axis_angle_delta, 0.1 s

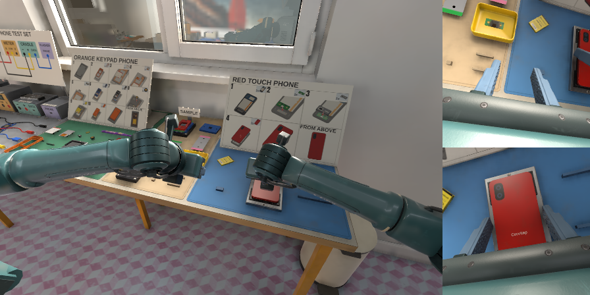R 580 26 752, 64 1 -77, 1 -100 0, 81. L 485 224 812, 67 1 -74, 1 -100 0, 50. Base. Head 17 35. Camera 113 26 1168, 79 24 -57, 29 -96 0

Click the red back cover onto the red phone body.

right position: 0.0 0.0 0.0; rotation: 0.51 0.84 0.19 0.4; gripper: 8.5
left position: 0.0 0.0 0.0
base: 0.0 0.0 0.0
head: -0.1 0.0
